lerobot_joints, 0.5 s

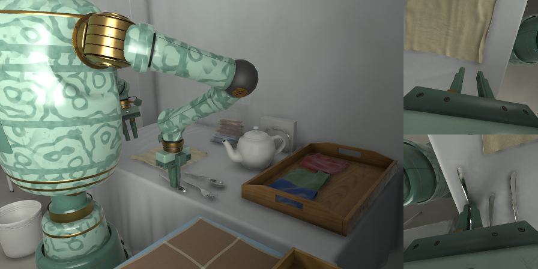R joints 78 33 -124 118 70 -71 32, 293 -137 13, -1 4 -100, 100 -3 -1, 5. L joints 46 57 -67 115 90 -83 -13, 379 221 79, 1 -25 -97, -100 0 -1, 28. Torso joints 347. Base. Camera -332 -884 495, 68 66 -31, 69 -72 -5
{"right_j1.pos": 77.5, "right_j2.pos": 32.9, "right_j3.pos": -123.9, "right_j4.pos": 118.1, "right_j5.pos": 70.3, "right_j6.pos": -70.7, "right_j7.pos": 31.6, "right_grip.pos": 4, "left_j1.pos": 46.3, "left_j2.pos": 56.9, "left_j3.pos": -67.1, "left_j4.pos": 114.7, "left_j5.pos": 90.3, "left_j6.pos": -83.4, "left_j7.pos": -13.2, "left_grip.pos": 26, "t1.pos": 347.0, "forward.pos": 0.0, "left.pos": 0.0, "turn_left.pos": 0.0}

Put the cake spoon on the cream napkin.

{"right_j1.pos": 80.2, "right_j2.pos": 33.6, "right_j3.pos": -123.4, "right_j4.pos": 121.2, "right_j5.pos": 73.1, "right_j6.pos": -72.6, "right_j7.pos": 32.6, "right_grip.pos": 5, "left_j1.pos": 46.3, "left_j2.pos": 56.9, "left_j3.pos": -67.1, "left_j4.pos": 114.7, "left_j5.pos": 90.3, "left_j6.pos": -83.4, "left_j7.pos": -13.2, "left_grip.pos": 26, "t1.pos": 347.0, "forward.pos": 0.0, "left.pos": 0.0, "turn_left.pos": 0.0}
